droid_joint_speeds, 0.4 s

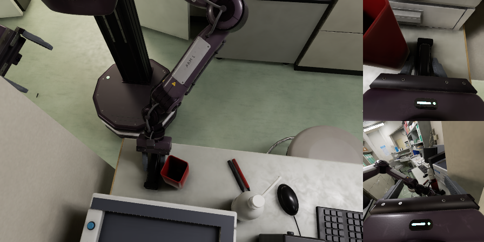R joints 24 30 -12 132 -60 -5 -98, 431 26 407, 32 94 -12, 91 -34 -24, 110. L joints 80 61 -123 102 -9 -34 -70, 559 290 26, 67 -1 -74, -1 -100 0, 48. Torso joints 660. Camera 748 452 902, -39 -9 -91, -13 99 -4

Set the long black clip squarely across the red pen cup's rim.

[0.01, 0.00, 0.00, 0.00, 0.00, 0.00, 0.01, 0.00, 0.10, -0.01, -0.09, 0.03, -0.02, 0.00, 0.05, 0.56, -0.002]
